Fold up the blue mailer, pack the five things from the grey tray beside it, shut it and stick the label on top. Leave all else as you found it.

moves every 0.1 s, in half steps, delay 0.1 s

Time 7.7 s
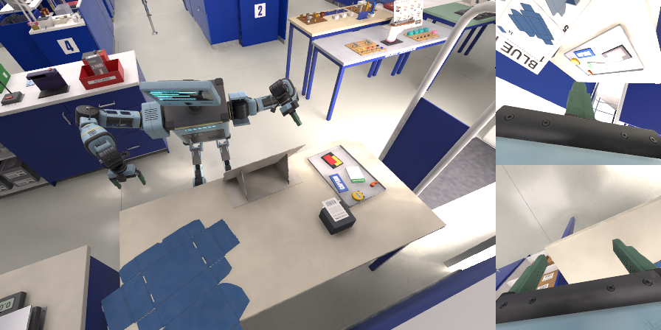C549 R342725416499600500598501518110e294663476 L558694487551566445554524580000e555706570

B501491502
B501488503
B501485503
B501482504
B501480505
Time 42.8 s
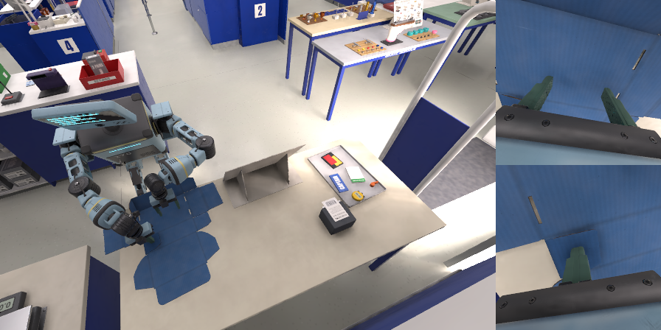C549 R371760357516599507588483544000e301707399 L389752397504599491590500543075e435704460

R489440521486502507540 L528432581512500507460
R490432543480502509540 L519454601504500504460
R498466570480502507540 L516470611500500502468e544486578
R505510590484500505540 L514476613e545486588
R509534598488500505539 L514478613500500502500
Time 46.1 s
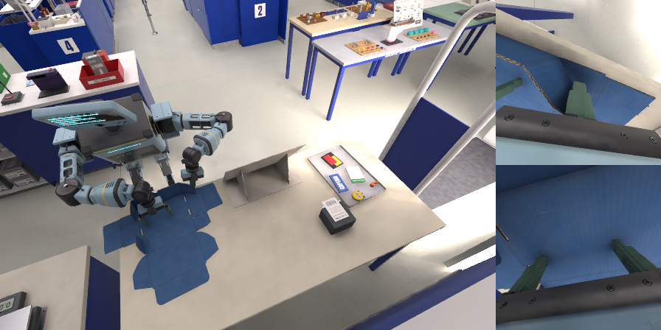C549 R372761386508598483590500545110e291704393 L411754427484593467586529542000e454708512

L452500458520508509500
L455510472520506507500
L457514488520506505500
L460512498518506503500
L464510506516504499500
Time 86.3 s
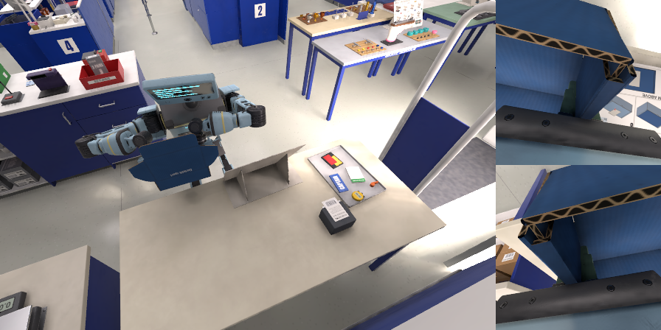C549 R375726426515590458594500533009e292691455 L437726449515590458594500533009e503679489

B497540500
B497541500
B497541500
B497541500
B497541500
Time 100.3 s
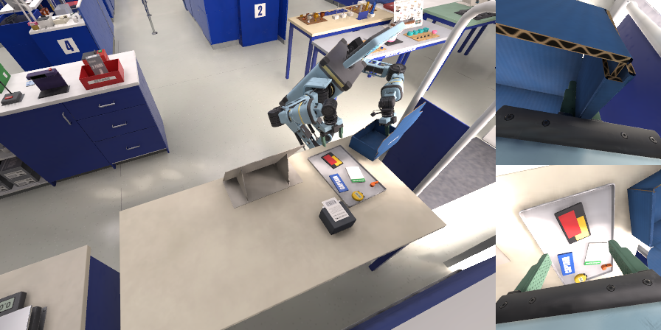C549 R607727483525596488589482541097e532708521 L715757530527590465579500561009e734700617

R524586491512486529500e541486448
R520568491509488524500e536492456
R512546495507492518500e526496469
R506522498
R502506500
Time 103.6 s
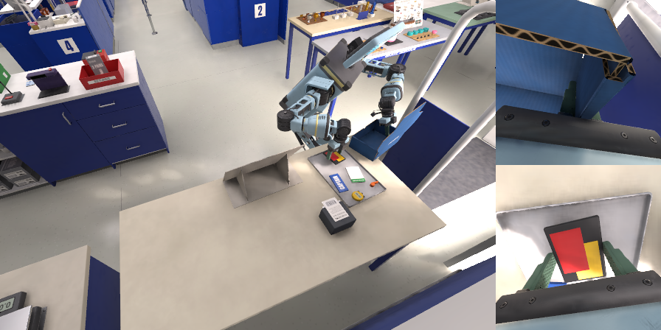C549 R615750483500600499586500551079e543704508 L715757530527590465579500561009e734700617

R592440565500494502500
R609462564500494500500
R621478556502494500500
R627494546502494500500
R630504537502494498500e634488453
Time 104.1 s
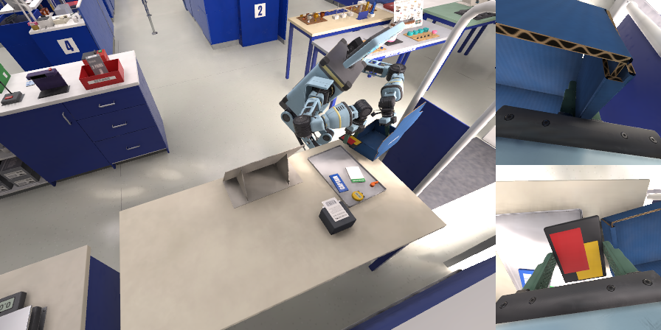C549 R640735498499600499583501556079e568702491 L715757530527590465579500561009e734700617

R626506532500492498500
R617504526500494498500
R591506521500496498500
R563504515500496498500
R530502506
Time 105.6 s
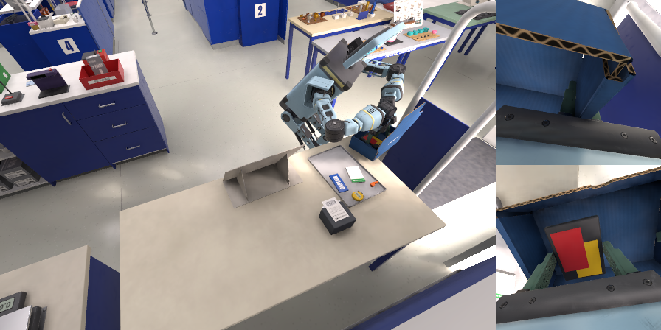C549 R676748508500600500579500561079e604705484 L715757530527590465579500561009e734700617

R500554500
R500536500
R500520500
R500510500500500500514
R500510500500500500513
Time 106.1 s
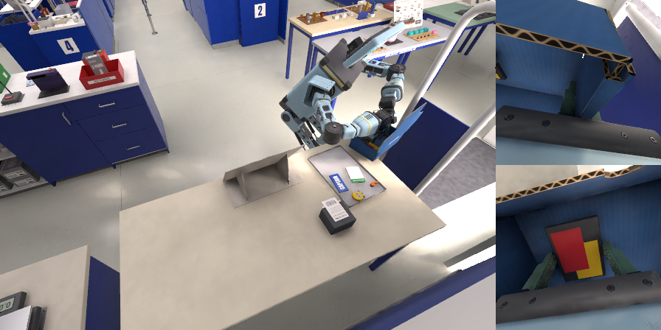C549 R676760508500600500579500561079e603709484 L715757530526591466579500561009e734700617

hold
hold
R498494500
R498474500
R498446500
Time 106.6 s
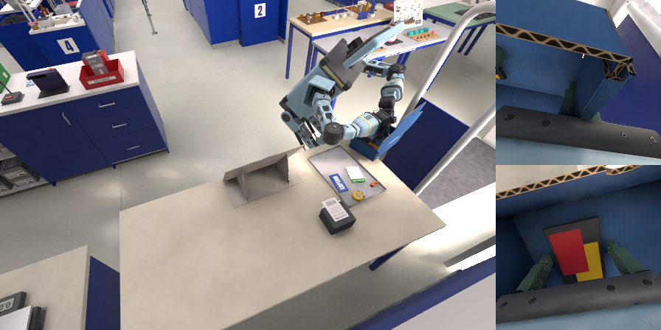C549 R676761508500600500579500561092e603709484 L715757530527590465579500561009e734700617

R498414502
R492394498500502502500
R463402480500506502500
R430426458500512500500e428472504
R403460441500516500500e396486511 L498498500
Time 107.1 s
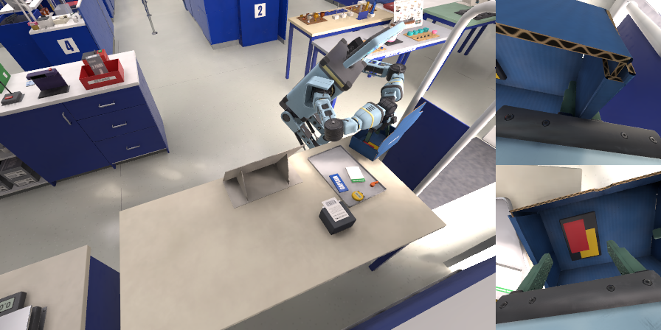C549 R672739506500600500580500560092e601702484 L715757530526590465579500561009e734700617

R390488434500516500500e381502520
R390502430500518502500e381508530
R394504425500518502503
R407506413500522500500
R421512398500526500500
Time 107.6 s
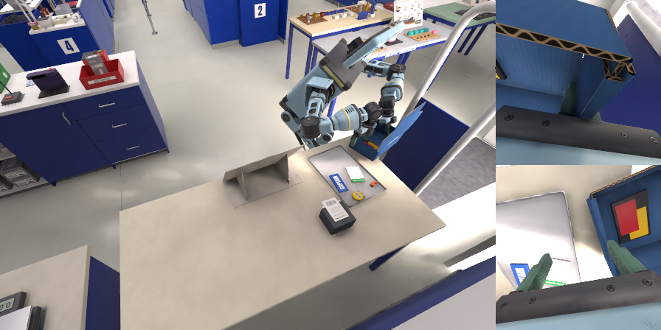C549 R644734488500600500589500546095e571702490 L715756530527590465579500561009e734700617

R438518387500530502500
R456524386498532502500
R495538400498532500500
R532550420498530500500
R547548449498522502500
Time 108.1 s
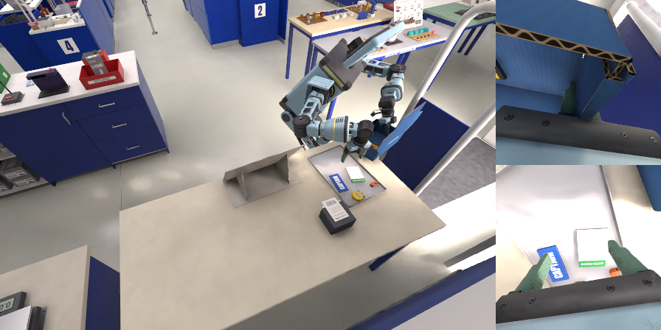C549 R630740459500600500598500520095e564703493 L715756530527590465580500561009e734700617

R545534476498512500500
R530518492498506500500
hold
hold
hold
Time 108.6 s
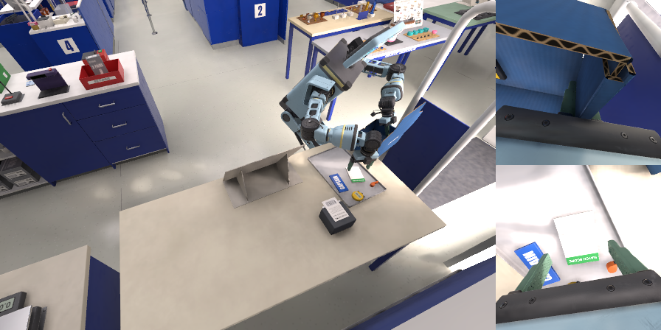C549 R638748452499600500600501509095e573705489 L715756530527590465579500561009e734700617

R500516500
R500532500
R500544500
R500546500500500498500
R500542500
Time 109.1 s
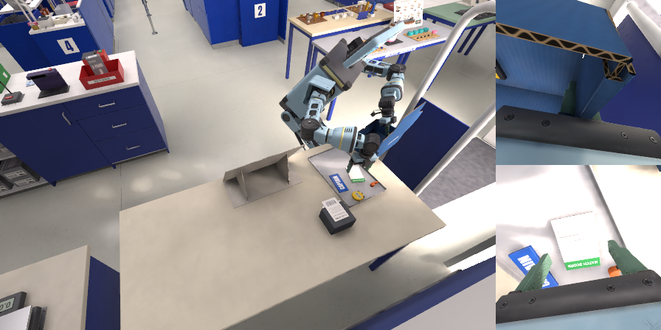C549 R639754452499600500600501509095e572706489 L715756530527590465579500561009e734700617

R498532500
R500518500
hold
hold
R500498500500500500495
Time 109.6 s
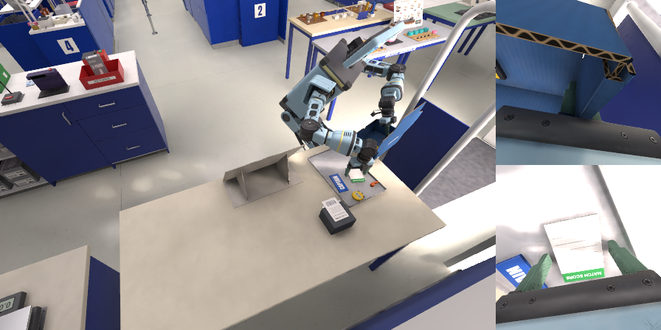C549 R638761452500600500600500509095e571707489 L715756530527590465579500561009e734700617

hold
hold
R500500502500500500495
hold
R500500500500500500495
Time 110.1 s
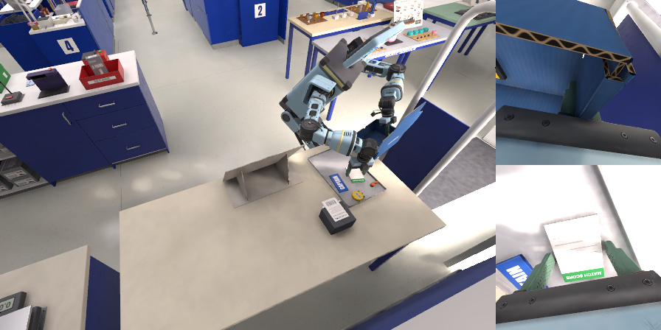C549 R638761452500600500600500509085e571707489 L715756530527590465579500561009e734700617

hold
R500500500500500500495
hold
R500500500500500500495
hold
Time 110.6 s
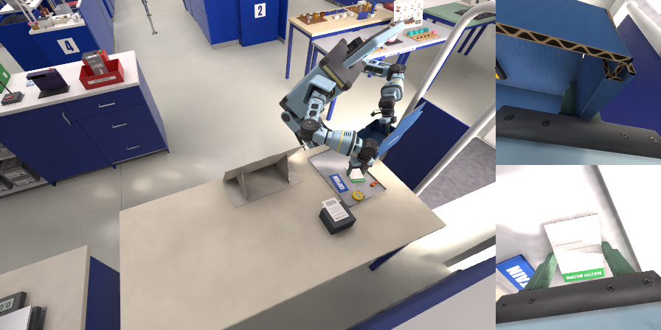C549 R638761452500600500600500509075e571707489 L715756530527590465579500561009e734700617

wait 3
R498478500500500500505
R496450500
R484422505500494500500
R471408514500486500500
R454420534500480502500
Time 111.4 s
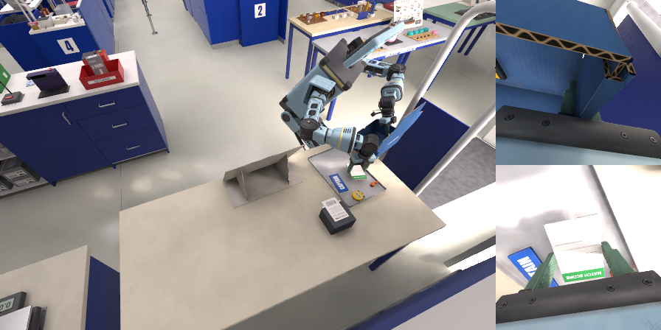C549 R637751452500600499599500511075e570705490 L715757530527590465579500561009e734700617

R447442557500478502500
R482462583500476500500
R527476603502472500500
R556486607502472502500
R566490605502472502500
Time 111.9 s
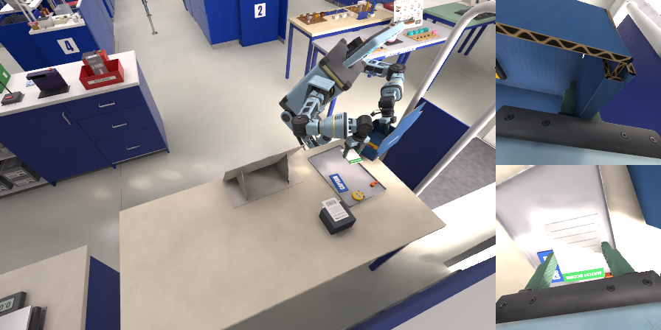C549 R632736470500600499595500532075e562703494 L714756530527590465579500561009e734700617

R577494594502476500500e563492471 Le502500500
R590500583502480500500e582488468
R604502573502482500500e600486465
R606508567502482500500e611492472
R599506559500484498500
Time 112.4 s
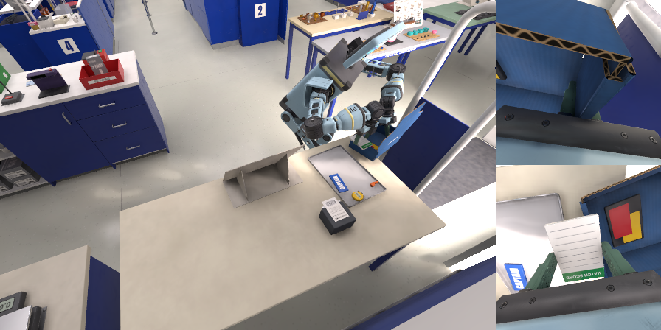C549 R654735494499600500586501551075e581701487 L715756530527590465579500561009e734700617

R591504553500486498500
R570504540500490498500
R547502528500494498500
R523500515500496500500
hold
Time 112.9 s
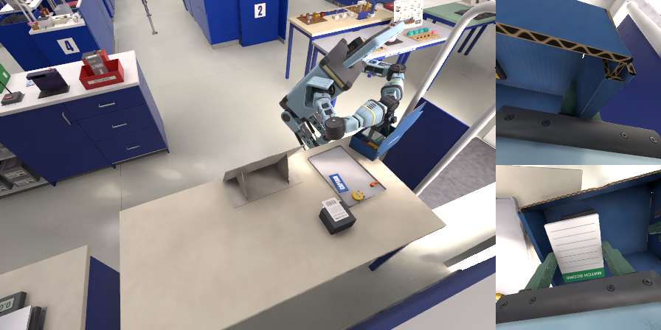C549 R675736507500600499580500561075e604700484 L715757530527590465579500561009e734700617

hold
hold
hold
hold
R500518500
R500538500
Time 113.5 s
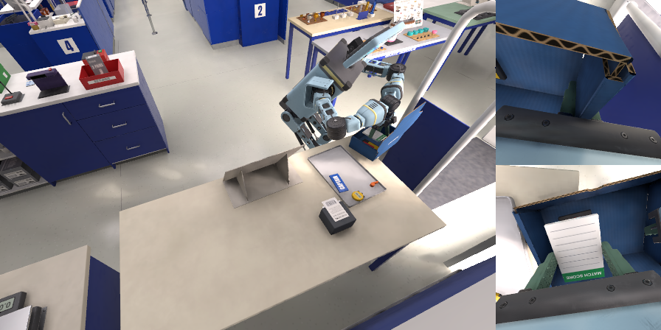C549 R676736508500600499579501561075e606700484 L715756530527590465579500561009e734700617

R500556500
R500564500
R498568500e486520499
R498564500502500498500e490516501
R500548500
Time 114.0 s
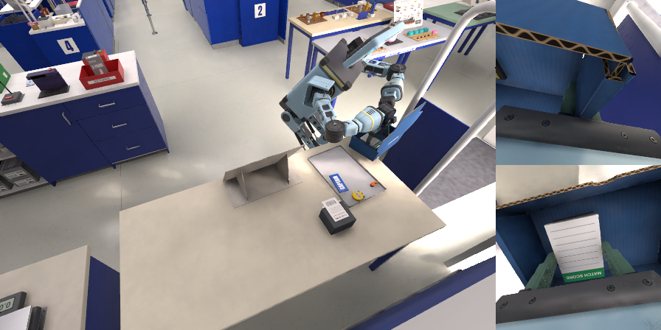C549 R676751508499600499579501561075e604706484 L715757530527590465579500561009e734700617

R500532502
R500516500
R500506500500500500514
R500504500500500500513
hold
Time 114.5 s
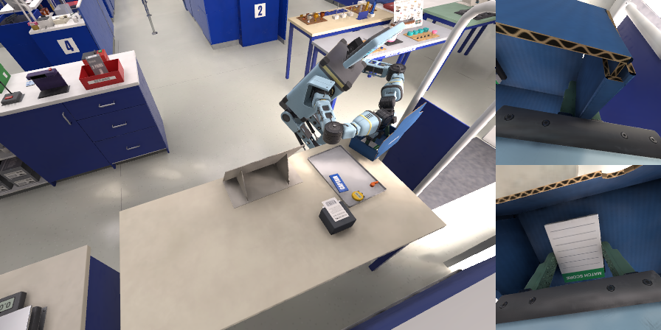C549 R676758508500600500579500561077e603708484 L715757530526590466579500561009e734700617

hold
R500496500
R500474500
R498446500
R494412500
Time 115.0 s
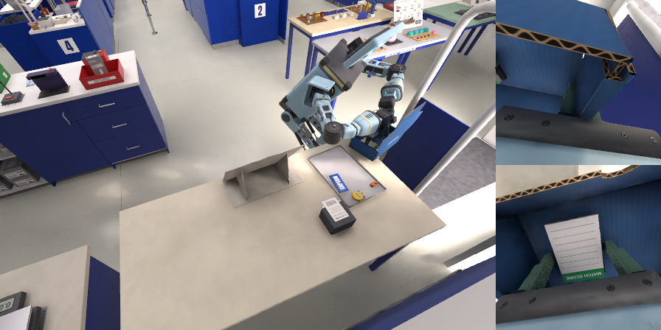C549 R676757508500600500579500561088e603708484 L715756530527590465579500561009e734700617

R484394495
R451412473500506502500
R415444448500510502500e414482506
R393474435500512500500e387494516
R386494432500512500500e377502524
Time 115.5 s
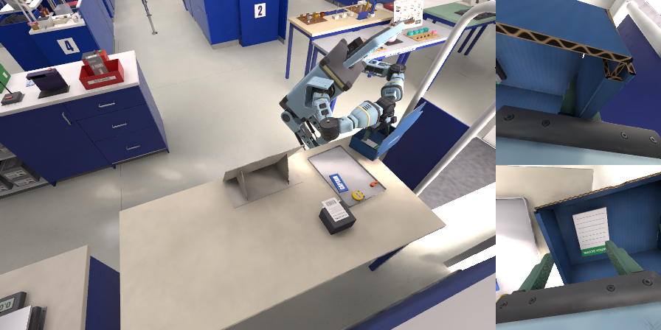C549 R665735502500600500581500558088e593701484 L715756530527590465579500561009e734700617

R388502428500512502500
R392504423500514502495
R398506417500514500500
R403508409500512500495
R407510405500512502500
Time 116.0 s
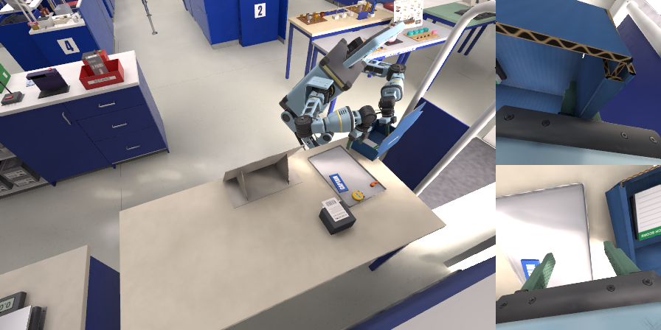C549 R636735481500600500588500548083e563702493 L715756530526590465580500561009e734700617

R411512402498514502495
R413512400498514500500
R419516400498514500497
R451532402498516500500
R489548408500518500500
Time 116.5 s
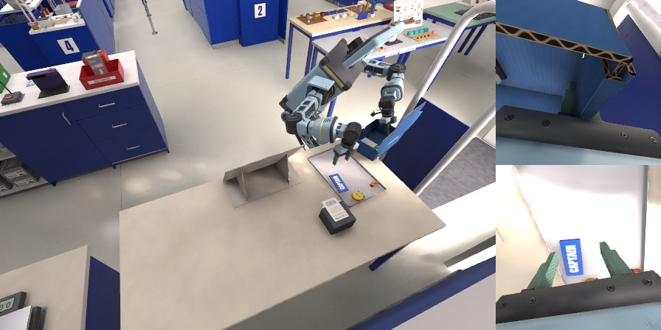C549 R611738454500600500593500536070e552702500 L715756530527590465580500561009e734700617

R517548433500514502500
R528538460498510502500
R521520483
R510508495
hold
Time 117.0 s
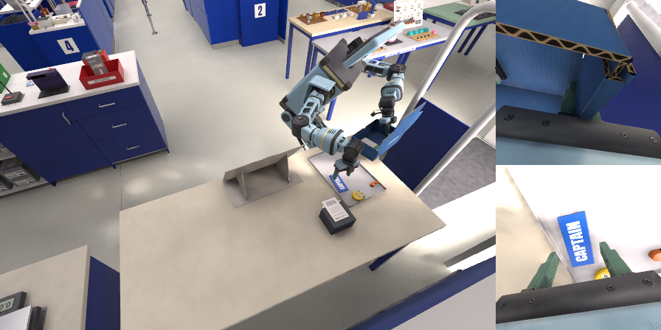C549 R612748439500600500597500526070e561704495 L715757530526590465580500561009e734700617

R502500500
R502502500
R500514498
R498530498
R498542498
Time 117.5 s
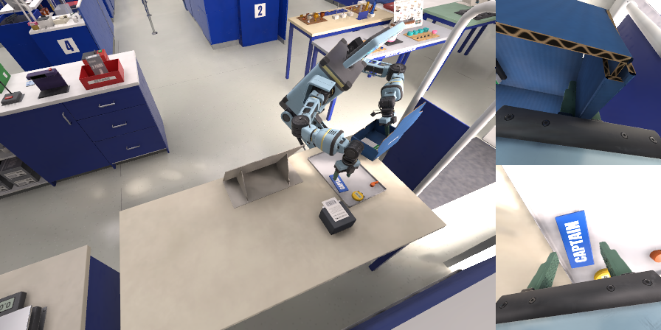C549 R613750439499600500597501526070e561704494 L715756530527590465579500561009e734700617

R498546500
R500540500
R500532500
R500518500
hold
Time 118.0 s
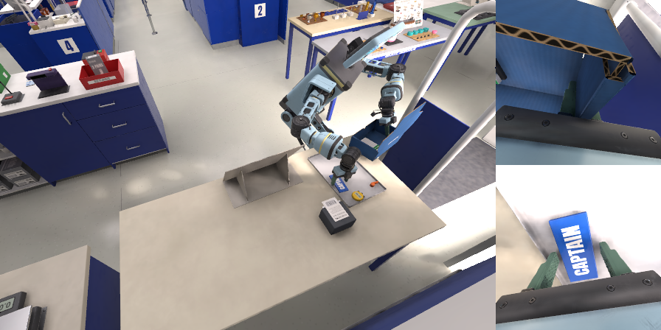C549 R612761439499600500597501526070e560705495 L715756530527590465579500561009e734700617

hold
R500500500500500500495
hold
R500500500500500500495
hold
R500500500500500500495
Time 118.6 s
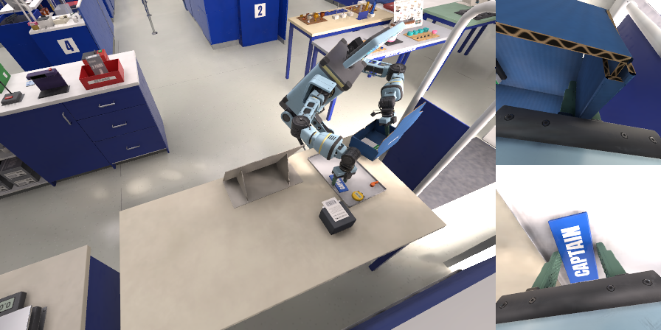C549 R612761439499600500597501526060e560705495 L715756530527590465579500561009e734700617

hold
R500500500500500500495
hold
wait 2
R498474502
R496446504
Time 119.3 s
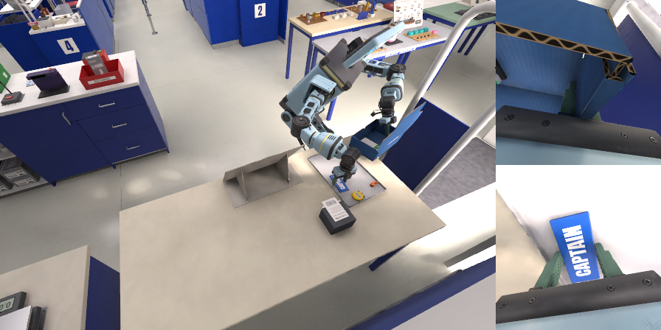C549 R612761439499600500597501526054e560705495 L715756530526590465579500561009e734700617

R487418511500494500500
R479404523500490500500
R483420553500488500500
R496448582500486500500
R533470594500486500500
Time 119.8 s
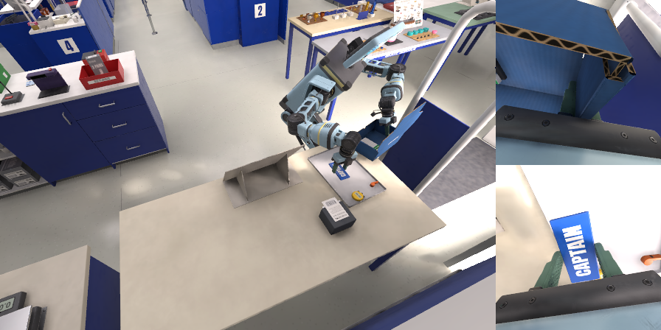C549 R609740447500600499594500533054e555702498 L715756530526590465579500561009e734700617

R569484597502486500500
R587492596502486502500
R589492596502488502500
R589492596502488500500
R591494593502488498500
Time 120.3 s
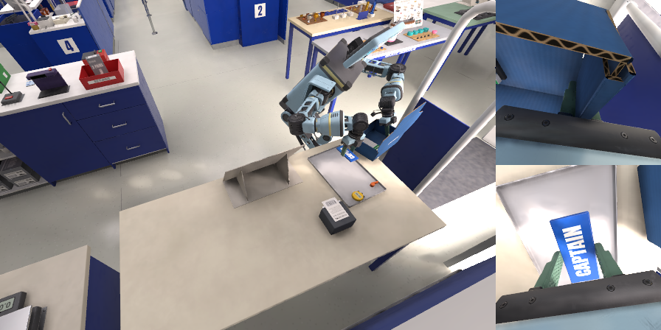C549 R628735473499600499590501544054e557702497 L715756530526590465579500561009e734700617

R599498587502488498500e580506458
R606500581502486500500e598502457 Le502498502
R610504572502486500500
R610506566500488500500
R605506563500490498500
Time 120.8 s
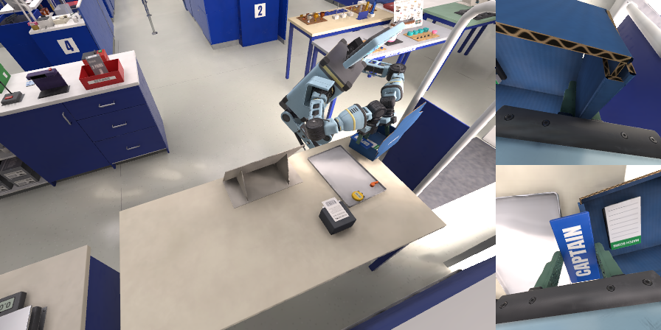C549 R655735495499600499584501555054e580703487 L715757530526590466579500561009e734700617

R597506557500490498500
R574504544502492498500
R550502529502494500500e552492499
R525502515e524488501
hold
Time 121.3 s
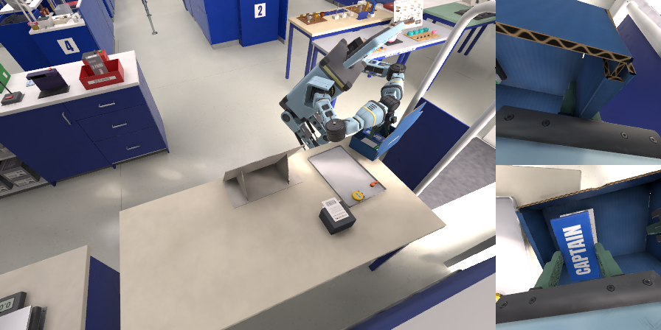C549 R675736507499600500579501561054e605704484 L715757530526590465579500561009e734700617

R500500500
hold
R500502500
R500514500
R500532500
R500550500
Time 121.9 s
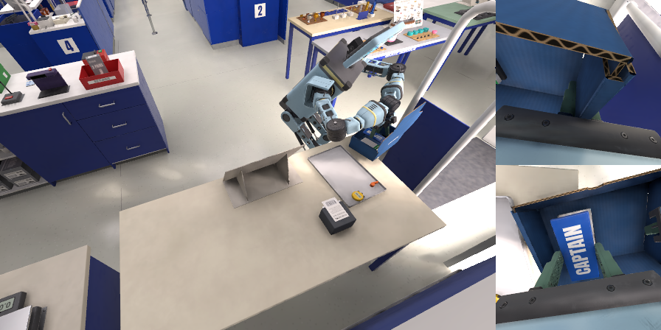C549 R676737507500600500579500561054e606704484 L715756530527590465579500561009e734699617

R500560500
R498562500
R498556500
R500544500
R502528500
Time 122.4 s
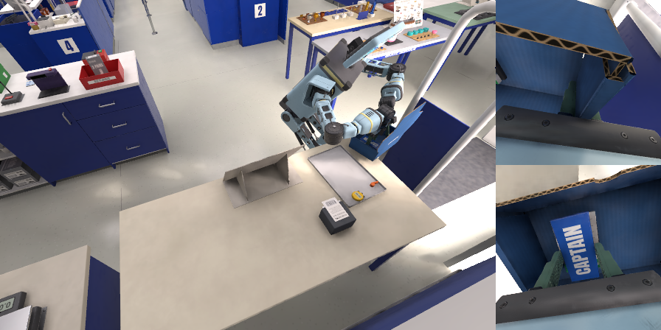C549 R676753507499600500579501561054e604710484 L715756530527590465579500561009e734699617

R500514500
R500510500500500500514
R500508500500500500513
hold
hold
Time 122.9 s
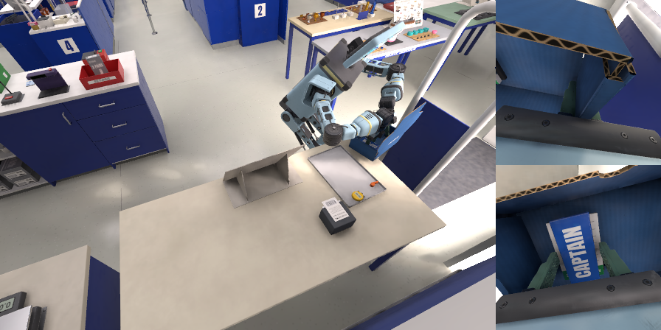C549 R676757507500600500579500561068e603711484 L715757530526590466579500561009e734699617

R500496500
R498474500
R498446500
R490414497e498460498
R475398489498504500500
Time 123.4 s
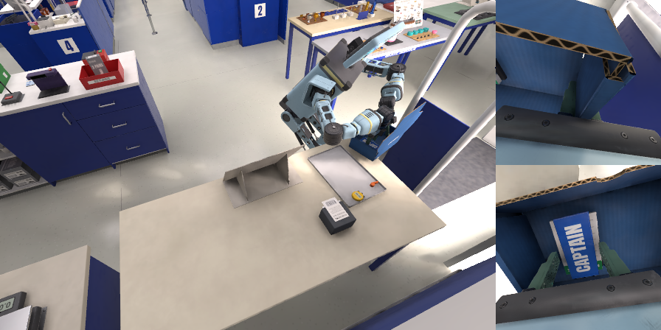C549 R676751507500600500579500561067e604709484 L715756530527590465579500561009e734699617

R442420469498526500500
R409458447500550500500
R388484434500560500500
R384496432500558502504
R390502426500558502500
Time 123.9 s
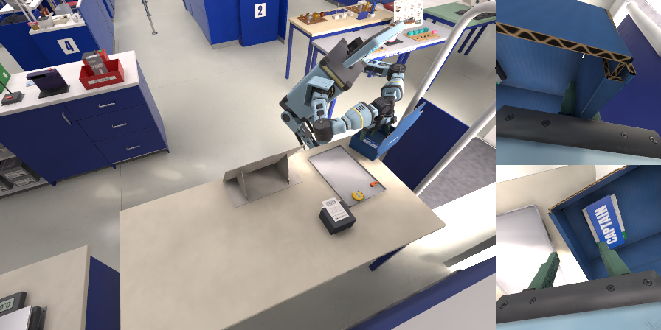C549 R657734497500600499594500534067e585703485 L715756530526590465580500561009e734699617

R399506415500558500500
R413508402500556500500
R426508392500556502500
R434510385500556502500
R436512383500556500500
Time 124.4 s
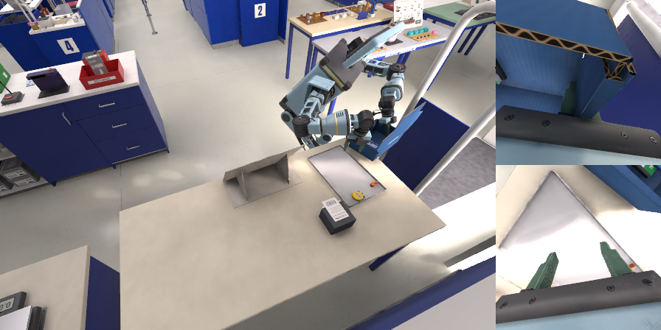C549 R632735472500600500598500481071e562703494 L715756530527590465579500561009e734699617

R438510381498556500500
R444512381498556500500
R472518381498556500500
R502524382498556502500e576504464 Le502500500
R537530396498552502500
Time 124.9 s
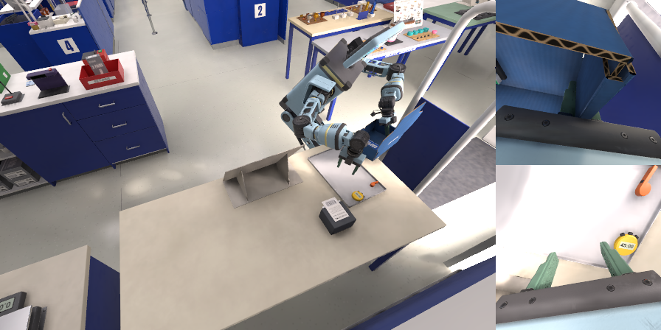C549 R617739440500600501574500433071e565704492 L715756530527590465579500561009e734699617

R563528411496546500500
R565526433498534500500
R551518449498524500500
R533510470498514500500
R517504489498506502500
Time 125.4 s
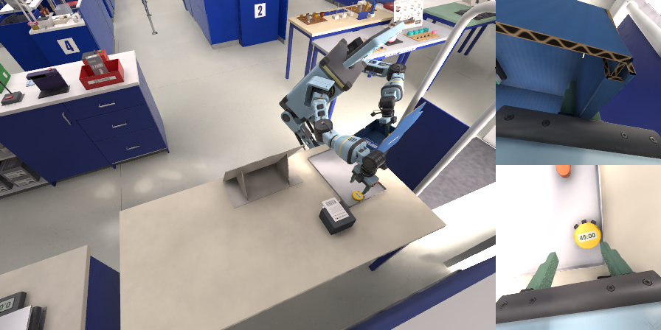C549 R628746418500600501544501410071e592704484 L715757530526590465580500561009e734699617

hold
hold
hold
hold
R502518496498498500500
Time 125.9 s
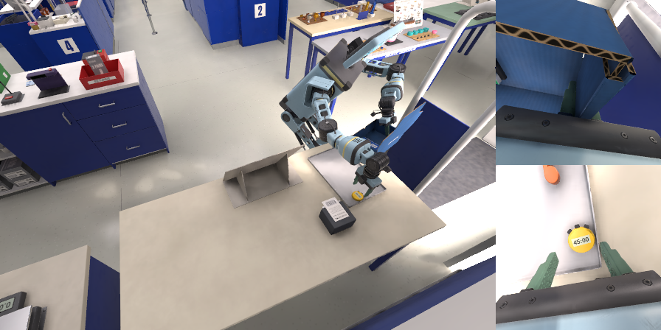C549 R630746417499600501541501409071e596704484 L715756530526590465580500561009e734699617

R504536494500496500500
R504544494
R506542494500498498500
R500534500
R496524508500498500500
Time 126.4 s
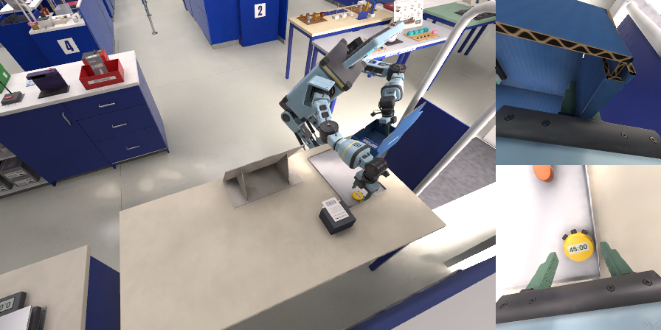C549 R631755415500600501543501410071e597707484 L715757530526590465580500561009e734699617

R491514516
R489506523
R491502516
R497504510
R498512504
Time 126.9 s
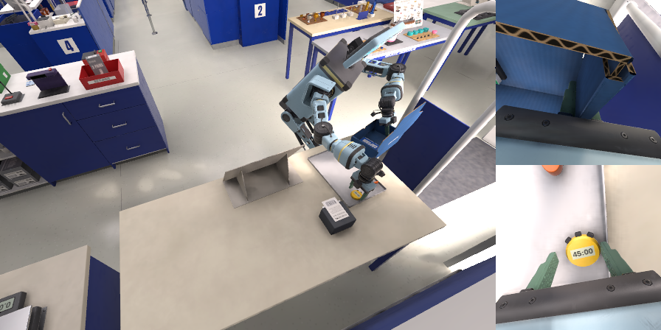C549 R629758419500600500544500410071e590709485 L715756530527590465579500561009e734699617

R498516502
R500512500
hold
hold
hold
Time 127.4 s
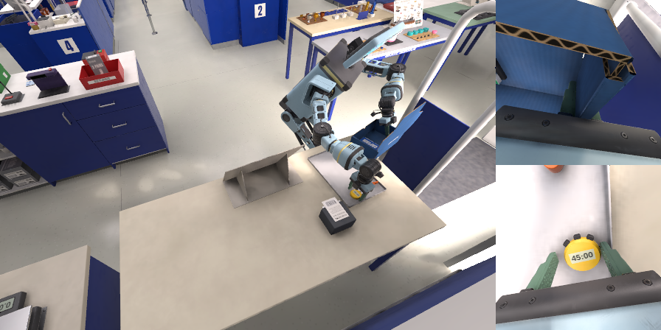C549 R629761420500600500544501410071e589709485 L715756530526590465579500561009e734699617

R500500500500500500495
hold
R500500500500500500495
R500500500500500500495
R500500500500500500495
R500500500500500500495
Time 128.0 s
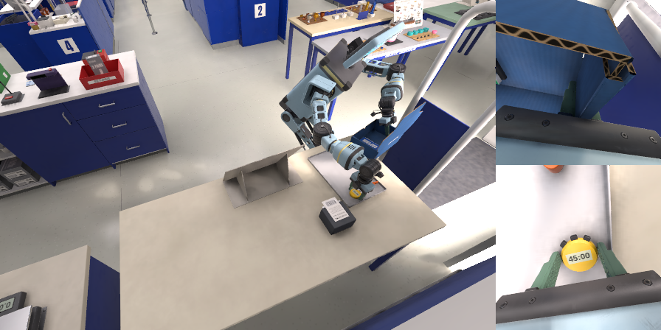C549 R629761420500600501544501410061e589709485 L715756530526590465579500561009e734699617

R500500500500500500495
hold
hold
R500500500500500500495
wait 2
R502476494
R502448492
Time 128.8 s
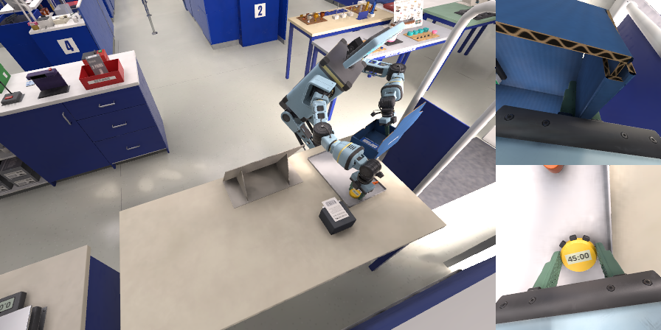C549 R629761420499600501544501410057e589709485 L715756530526590465579500561009e734699617

R488422507498498500500
R469410530
R449428555500496500500
R438454573502496500500
R453472595502496500500
